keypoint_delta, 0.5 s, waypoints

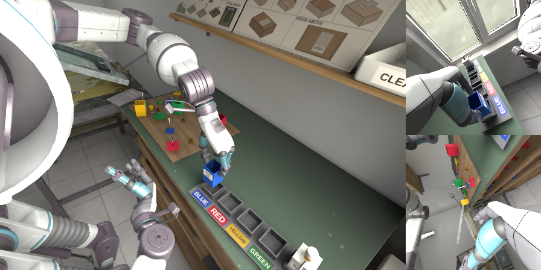R -228 488 433, -70 -50 51, 10 64 76, 119, tips 21 -14 152, 30 130 154, 6 130 155. L 48 487 447, -1 100 0, -68 -1 73, 26, tips 21 -26 153, 22 -89 155, 9 -56 79. Base. Camera 1395, 2 63 78, 100 -3 0

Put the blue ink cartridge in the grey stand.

R500500500499500501499500501t500500500i500500500m500500500 L500513496513501487490500508t501484497i502516497m500500500 B500500500
